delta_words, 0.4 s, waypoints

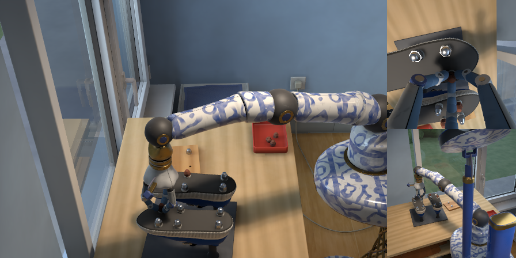R -149 1104 1120, -7 100 -2, -67 -3 75, 13, tips 0 -15 145, 13 8 146, -12 7 145. Base. Camera 1278, -3 60 80, 100 6 0

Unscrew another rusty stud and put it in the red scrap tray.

R up 1 tipaway 4 ccw 56 tipleft 2 close 13t500511494i485491491m515491491 B500500500
